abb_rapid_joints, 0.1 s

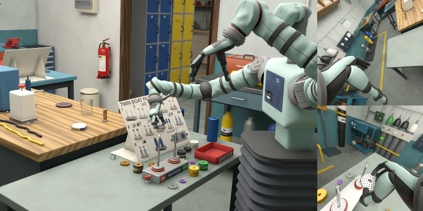R joints 49 40 -31 78 119 -92 9, 505 -139 197, -36 24 -90, 56 83 0, 24, tips 13 14 91, 14 64 91, 5 37 53. L joints 73 98 -31 104 130 -109 65, 428 385 523, 0 0 -100, -100 0 0, 81, tips 13 10 103, 18 -89 104, 3 -90 105. Torso joints 324. Base. Camera 670 1437 722, -9 -96 -26, -100 8 4
T_ROB_R: MoveAbsJ [48.9,40.0,-30.8,78.5,119.2,-92.2,9.3], vmax, fine, tool0;
T_ROB_R: g_MoveTo 23.6;
T_ROB_R: Set_thumb [13.2,14.5,90.6];
T_ROB_R: Set_index [13.9,64.2,91.3];
T_ROB_R: Set_middle [5.2,37.2,53.0];
T_ROB_L: MoveAbsJ [73.2,97.5,-30.6,104.0,129.5,-108.5,65.1], vmax, fine, tool0;
T_ROB_L: g_MoveTo 80.6;
T_ROB_L: Set_thumb [12.7,10.3,103.3];
T_ROB_L: Set_index [17.8,-89.0,104.3];
T_ROB_L: Set_middle [3.4,-89.5,105.2];
Set_torso [324.2];
Set_base [0.0,0.0,0.0];

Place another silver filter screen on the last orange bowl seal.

T_ROB_R: MoveAbsJ [56.2,33.2,-33.1,68.5,119.2,-93.8,6.2], vmax, fine, tool0;
T_ROB_R: g_MoveTo 8.8;
T_ROB_R: Set_thumb [14.2,26.0,87.8];
T_ROB_R: Set_index [14.9,53.5,88.0];
T_ROB_R: Set_middle [5.2,37.3,52.9];
T_ROB_L: MoveAbsJ [73.1,97.6,-30.5,104.0,129.6,-108.4,65.1], vmax, fine, tool0;
